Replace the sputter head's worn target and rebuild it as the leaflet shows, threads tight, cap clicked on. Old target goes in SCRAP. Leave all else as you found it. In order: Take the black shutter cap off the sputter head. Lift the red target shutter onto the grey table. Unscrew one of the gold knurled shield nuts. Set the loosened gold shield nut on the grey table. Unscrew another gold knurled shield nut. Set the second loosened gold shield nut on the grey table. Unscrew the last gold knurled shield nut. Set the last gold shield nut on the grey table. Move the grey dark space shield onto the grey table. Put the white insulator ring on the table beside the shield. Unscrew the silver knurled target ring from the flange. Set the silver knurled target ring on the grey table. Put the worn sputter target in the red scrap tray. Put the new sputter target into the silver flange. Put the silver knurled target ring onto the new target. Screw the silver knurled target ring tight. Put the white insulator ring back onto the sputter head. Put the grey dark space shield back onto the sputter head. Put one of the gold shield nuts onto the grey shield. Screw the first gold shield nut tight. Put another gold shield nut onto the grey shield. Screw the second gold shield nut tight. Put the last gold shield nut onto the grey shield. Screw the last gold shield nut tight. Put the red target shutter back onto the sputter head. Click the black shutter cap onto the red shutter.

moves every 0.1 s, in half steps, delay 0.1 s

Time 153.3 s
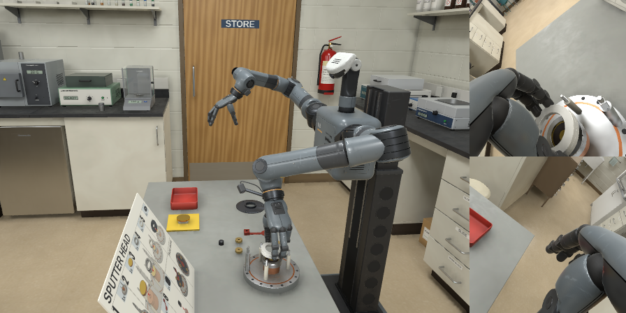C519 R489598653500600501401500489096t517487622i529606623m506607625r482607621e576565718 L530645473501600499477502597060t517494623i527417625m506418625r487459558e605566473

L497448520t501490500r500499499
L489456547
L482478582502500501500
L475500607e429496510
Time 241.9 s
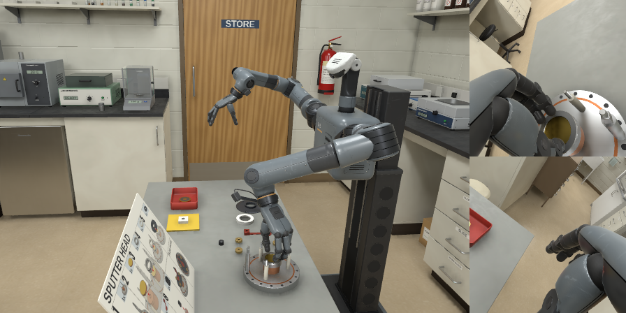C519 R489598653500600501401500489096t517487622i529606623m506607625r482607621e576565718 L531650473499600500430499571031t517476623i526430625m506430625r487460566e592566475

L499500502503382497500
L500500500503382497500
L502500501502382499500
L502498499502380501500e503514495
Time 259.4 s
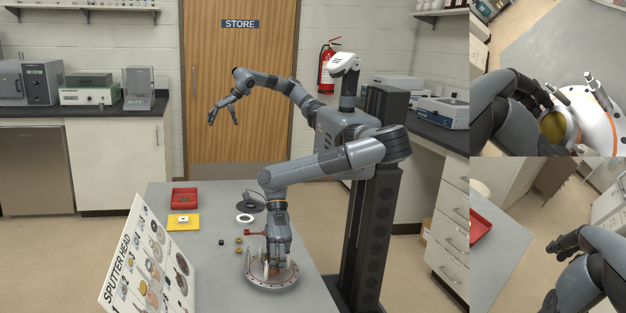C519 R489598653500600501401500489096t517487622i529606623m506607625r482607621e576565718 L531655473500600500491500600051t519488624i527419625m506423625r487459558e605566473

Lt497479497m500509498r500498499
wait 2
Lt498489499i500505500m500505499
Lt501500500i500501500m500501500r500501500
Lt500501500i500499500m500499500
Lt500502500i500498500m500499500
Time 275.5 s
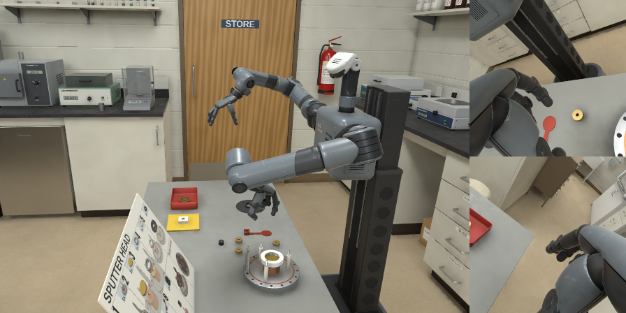C519 R489598653500600501401500489096t517487622i529606623m506607625r482607621e576565718 L525639510499600498424498435037t517489616i527415623m506456574r487460566e585569476

L480518619502504501500t500501500i500499498m500499500r500499500
L480518619502504501500t500498498i500501499e435508532
L482518621502504501500t500496498i500503499m500500498r500500499e431508540
L480518621502504499500t500502499i500499498m500500501r500500501e429508547
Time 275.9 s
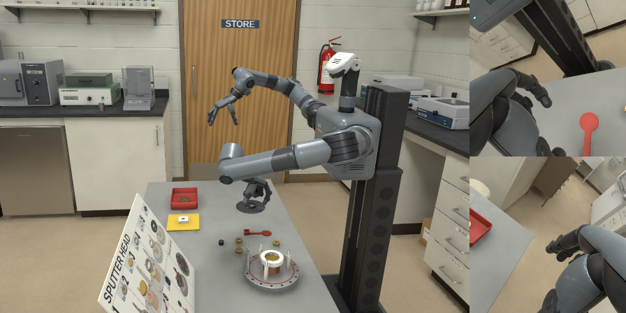C519 R489598653500600501401500489096t517487622i529606623m506607625r482607621e576565718 L522642536499600498422498437036t517489616i527417619m506456574r487459566e572571482

L480518619502504499500t500501501i500500499m500501500e427516555
L480518619502504501500t500499501i500502500m500500499r500500499e430516562
L482518615502504501500t500502499i500498499m500500501r500500501e435520565
L481516611502504501500
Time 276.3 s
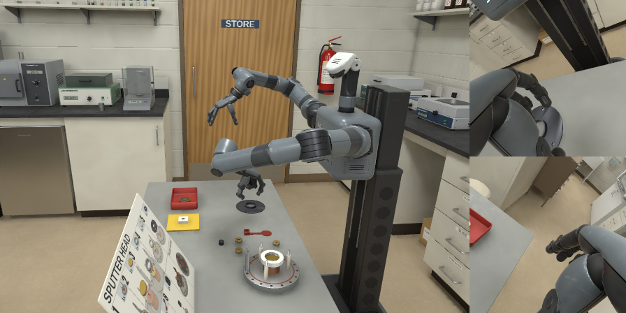C519 R489598653500600501401500489096t517487622i529606623m506607625r482607621e576565718 L517647565500600499420499440034t517488617i527419618m506456573r487459566e553575497

L484514597r500500501
L486512583
L487510563502502501500
L492506545
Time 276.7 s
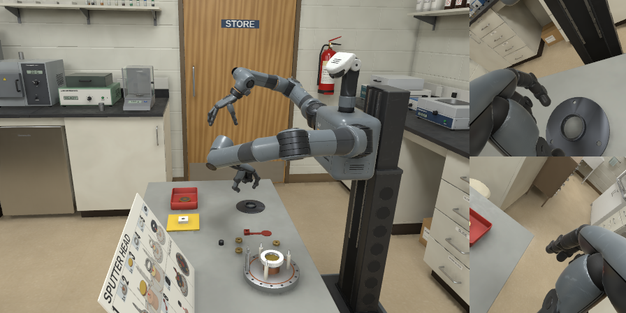C519 R489598653500600501401500489096t517487622i529606623m506607625r482607621e576565718 L515650583500600499419500441038t517491615i527416617m506456575r487459567e545578508

L496504524
hold
hold
hold
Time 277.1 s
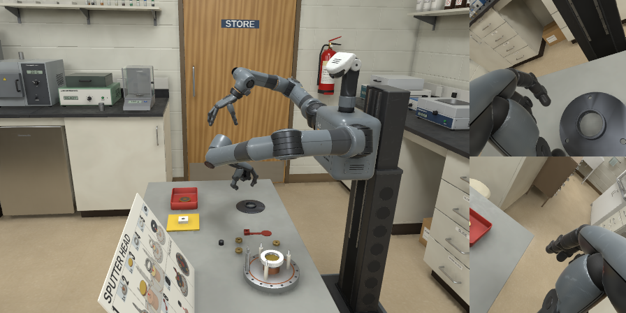C519 R489598653500600501401500489096t517487622i529606623m506607625r482607621e576565718 L514651590501600499418500442038t517491615i527416617m506456575r487459567e542580513

hold
hold
L508516494
L516532488
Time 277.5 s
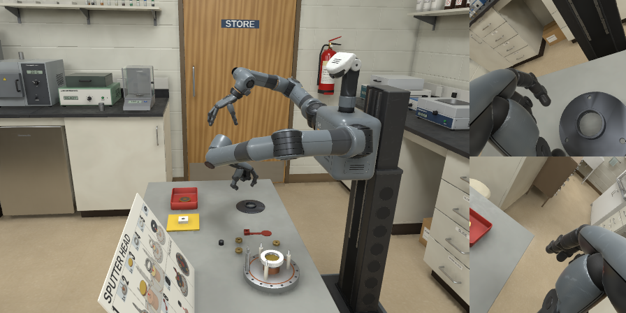C519 R489598653500600501401500489096t517487622i529606623m506607625r482607621e576565718 L514651589500600500418500442038t517491615i527416617m506456575r487459567e543580512

L524544481500498500500
L526550480
L521552483
L516550488
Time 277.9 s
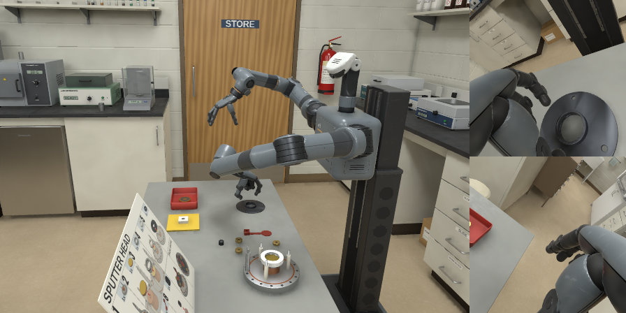C519 R489598653500600501401500489096t517487622i529606623m506607625r482607621e576565718 L519661586500600500419500442038t517491615i527416617m506456575r487459567e544583509

L510540494
L505530497499500502500
L502516499
hold
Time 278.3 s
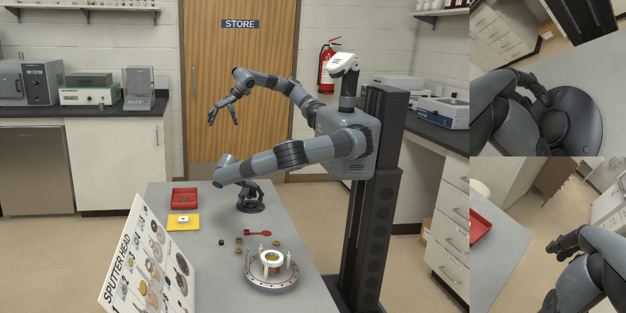C519 R489598653500600501401500489096t517487622i529606623m506607625r482607621e576565718 L520668584500600500419500442038t517491615i527416616m506456575r487459567e545587508

L500504500
hold
Lt500497496i500503496
Lt500495493i500505493
Lt500495494
Lt500495496i500505496
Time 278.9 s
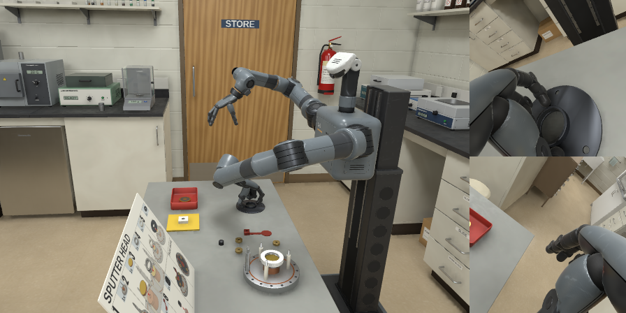C519 R489598653500600501401500489096t517487622i529606623m506607625r482607621e576565718 L520669584500600500419499442034t517488611i527420612m506456575r487459567e545587508

L500498500t500495499i499505499
Lt500495500
Lt500495500i500499500
Lt500499499i500502499
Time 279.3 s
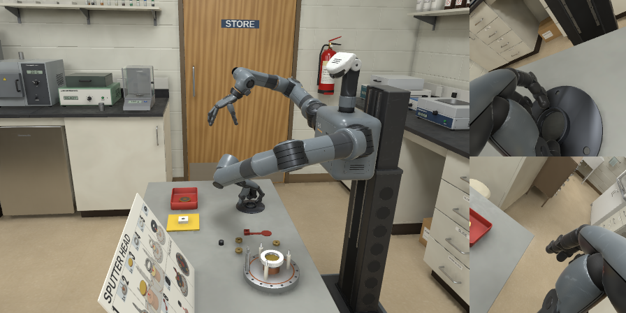C519 R489598653500600501401500489096t517487622i529606623m506607625r482607621e576565718 L520669584499600500419499442026t517483608i527424609m506456575r487459567e545587508

Lt501497499i500505499m500500498r500500498
Lt500498499m500500497r500500497
L500502500
Lt501496499m500500497r500500498
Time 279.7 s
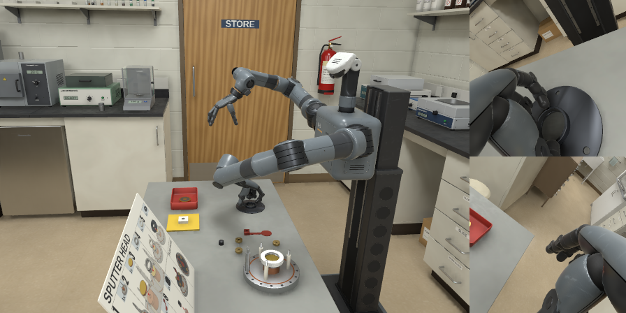C519 R489598653500600501401500489096t517487622i529606623m506607625r482607621e576565718 L520669584500600500419499442026t517483608i527425609m506456573r487459564e545587508

Lt501495499i500505499m500500497r500500498
L498504499t501494499i500506499m500500497r500500498
Li500506498m500500497r500499498
hold
L500502500t501492499i500508498m500500498r500499498
hold
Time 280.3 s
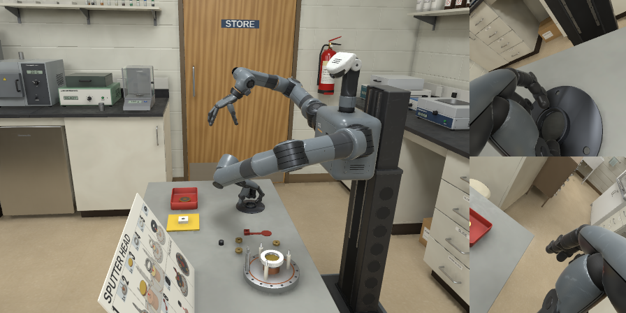C519 R489598653500600501401500489096t517487622i529606623m506607625r482607621e576565718 L520669584500600500419499442026t517483608i527425609m506456568r487458561e545587508

Lt501491498i499509497m500500498r500500498
L498500499
Lt501489498i499511497m500499498r500499498
L500500500
L500498500
hold
L500498500t501488497i499511496m500500499r500500499
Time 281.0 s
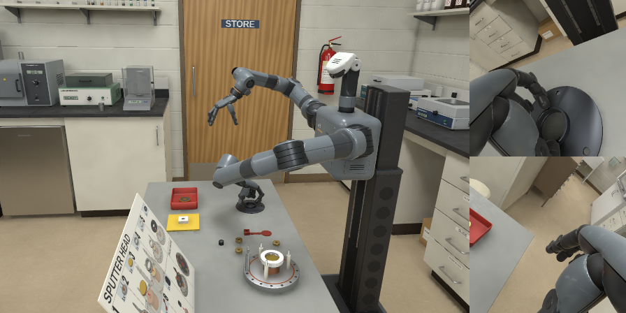C519 R489598653500600501401500489096t517487622i529606623m506607625r482607621e576565718 L520669584499600500419499442026t517482608i527425609m506455565r486457558e545587508

hold
L500496500
L502494501
L502492501
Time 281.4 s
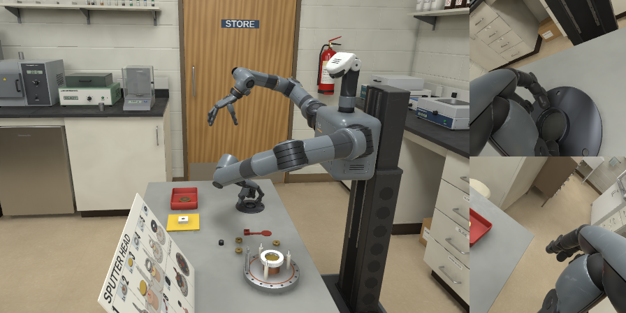C519 R489598653500600501401500489096t517487622i529606623m506607625r482607621e576565718 L520668584500600500419499442026t516482608i527425609m506455564r486457557e545587508

L500490500
L500486500
L500482500
L502478501
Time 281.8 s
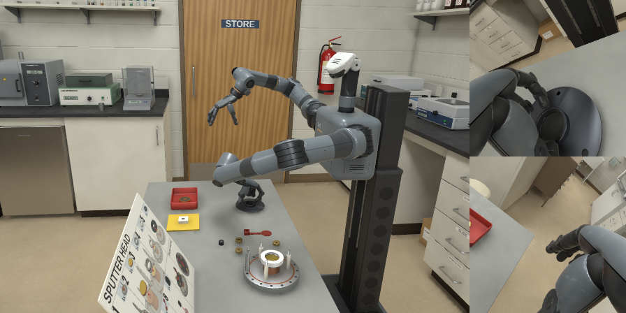C519 R489598653500600501401500489096t517487622i529606623m506607625r482607621e576565718 L520667584499600500419499442026t516482608i527425609m506455564r486457557e545586507

L502474501t503489497m500500499r500500499
L500474500
L500482500
hold
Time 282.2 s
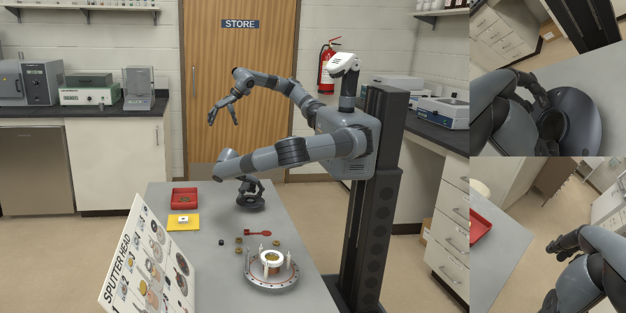C519 R489598653500600501401500489096t517487622i529606623m506607625r482607621e576565718 L520662584499600500419499441026t516482608i527425609m506455563r486457556e545584506

hold
hold
L502492478
L505486452e521482468
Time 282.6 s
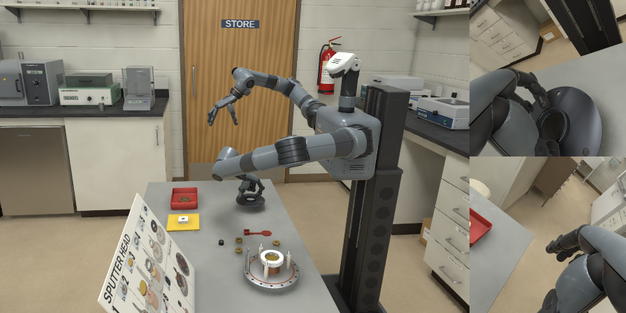C519 R489598653500600501401500489096t517487622i529606623m506607625r482607621e576565718 L520661584500600500419499442026t516482608i527425609m506455563r486457556e545583506

L507478429e533476453
L511474414e544478444
L510468399501500498500e553476440
L511466389e562472440
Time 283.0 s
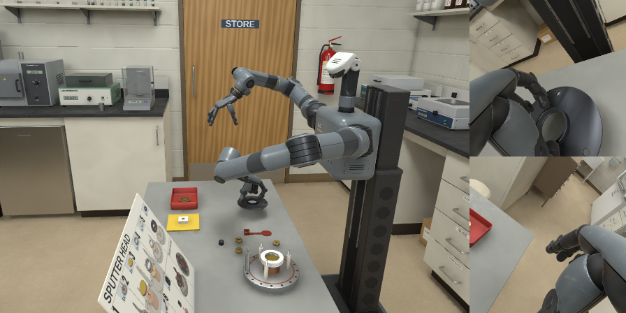C519 R489598653500600501401500489096t517487622i529606623m506607625r482607621e576565718 L522656568499600500419500441026t516482608i527425609m506455563r486457556e552579497

L511464383
L511464381
L513464381
L513464381
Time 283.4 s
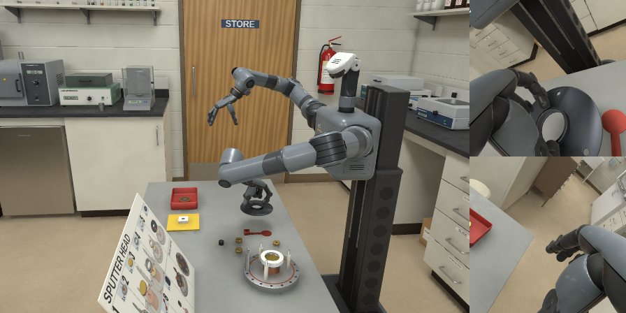C519 R489598653500600501401500489096t517487622i529606623m506607625r482607621e576565718 L524649542500600501419501441026t516482608i527425609m506455563r486457556e567574484

L511464383
L511464381
L511466381t503488497e546486483
L512470379e540484488
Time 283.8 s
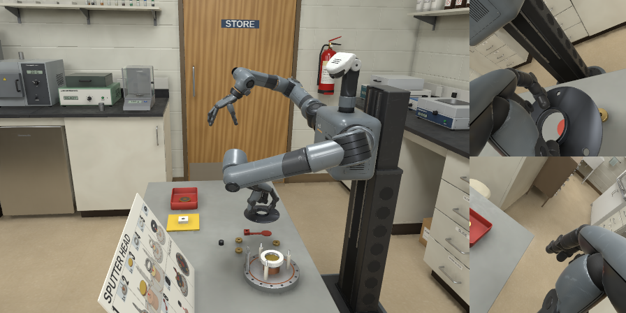C519 R489598653500600501401500489096t517487622i529606623m506607625r482607621e576565718 L526642517501600501419501441026t516482608i527425609m506455563r486457556e580571477

L510478378
L510488378
L511496383499498498500
L511504391
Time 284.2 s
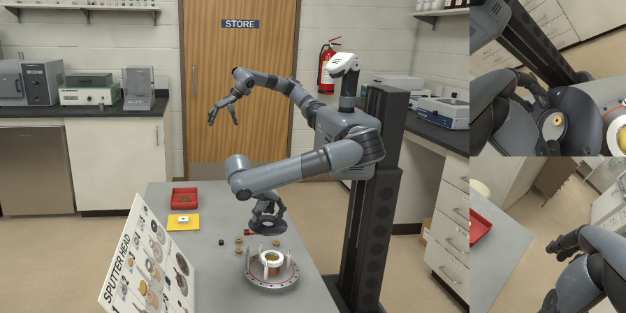C519 R489598653500600501401500489096t517487622i529606623m506607625r482607621e576565718 L528638491501600501419502441026t517482608i527425609m506455563r486457556e588569475

L509520413
L506532439
L502536469
L501532490
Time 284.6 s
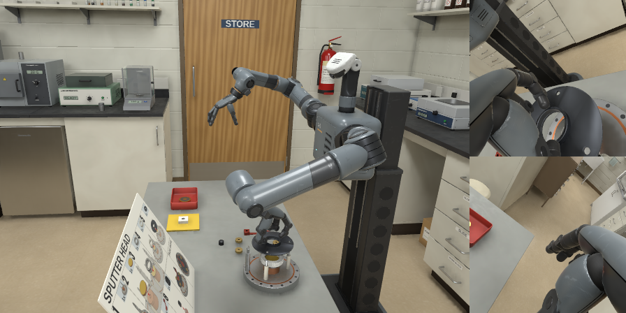C519 R489598653500600501401500489096t517487622i529606623m506607625r482607621e576565718 L530643474502600501420503440026t517482608i527425609m506455563r486457556e588571474

L498518499
hold
hold
hold
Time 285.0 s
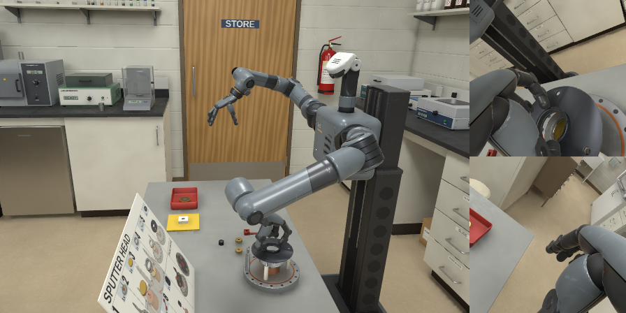C519 R489598653500600501401500489096t517487622i529606623m506607625r482607621e576565718 L530647474503600501420503440026t517482608i527425609m506455563r486457556e587573474

hold
L503498503499502502500
L505500503499502504500
L503500503
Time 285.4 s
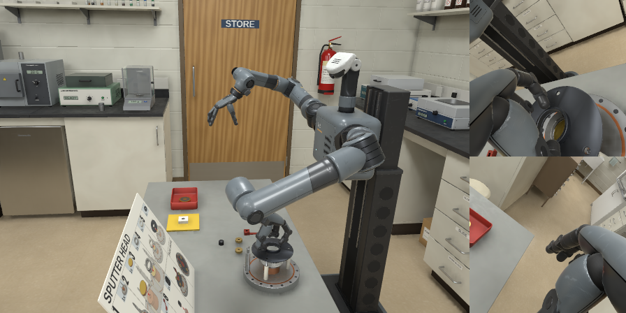C519 R489598653500600501401500489096t517487622i529606623m506607625r482607621e576565718 L530647474502600501419502441026t517482608i527425609m506455563r486457556e588573474

L502502501
L500506500
L500506500
hold
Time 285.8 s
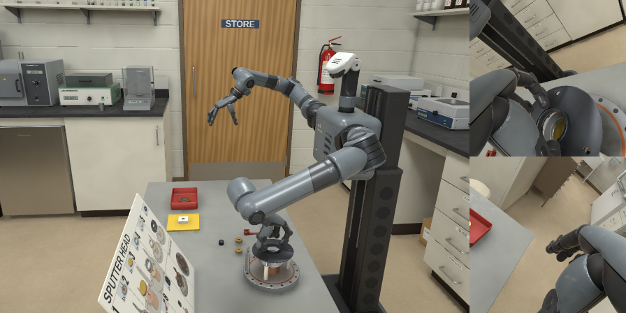C519 R489598653500600501401500489096t517487622i529606623m506607625r482607621e576565718 L530648474501600500419501441026t517483608i527425609m506455563r486457556e588573474

hold
L502500501
hold
L502500501502500501500
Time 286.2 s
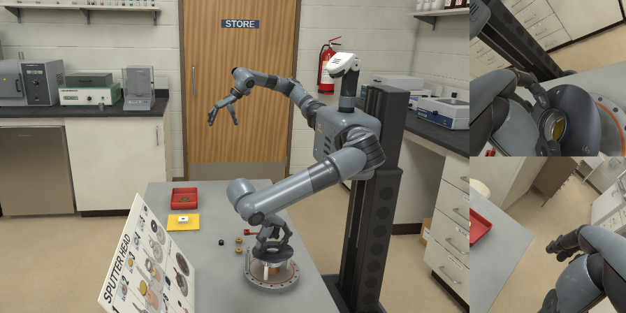C519 R489598653500600501401500489096t517487622i529606623m506607625r482607621e576565718 L530648474501600500419501441026t517483608i527425609m506455563r486457556e588573474

L501502496511502507500
L502504494519502513500
L502506494516500510500
L501508498
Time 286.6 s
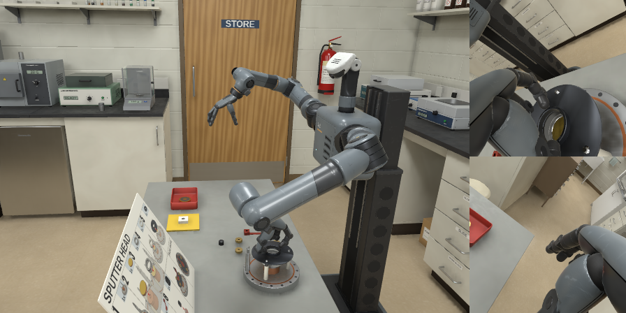C519 R489598653500600501401500489096t517487622i529606623m506607625r482607621e576565718 L530649474496599510419502442026t517483608i527425609m506455563r486457556e589574474

L500510500
L500508500
L500504500
hold
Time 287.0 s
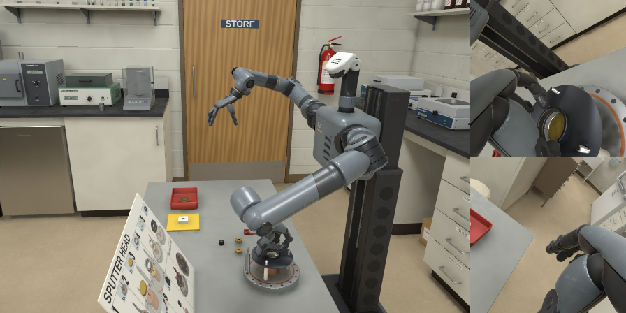C519 R489598653500600501401500489096t517487622i529606623m506607625r482607621e576565718 L530651474495599511419502442026t517482608i527425609m506455563r486457556e589574474

L502498501
hold
Lt501491498i499509498
Lt501497499i500503499
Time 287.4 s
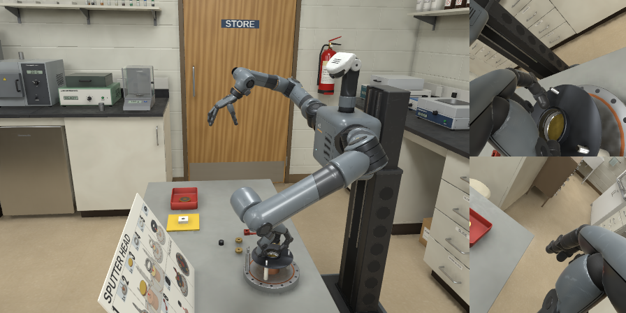C519 R489598653500600501401500489096t517487622i529606623m506607625r482607621e576565718 L530652474495599511419502442026t517482608i527425609m506455563r486457556e589575474

Lt500501500i500499500
Lt500502500i500498500
Lt500503500i500497500
Lt500505503i500495503m500501503r500501503
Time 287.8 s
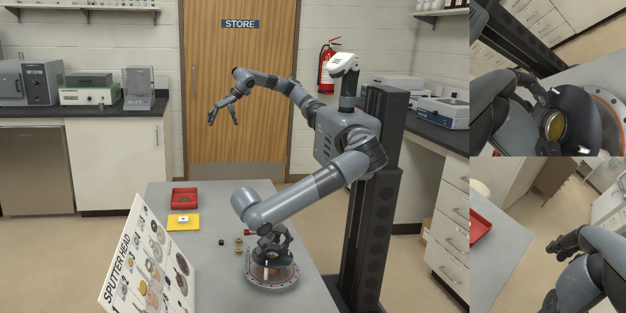C519 R489598653500600501401500489096t517487622i529606623m506607625r482607621e576565718 L530651474495599511419502442028t517483608i527424609m506455563r486457556e589574474

Lt500507507i501493507m500501507r500502506
Lm500502507r500502508
Lm500500507r500501506
Lm500500505r500500504
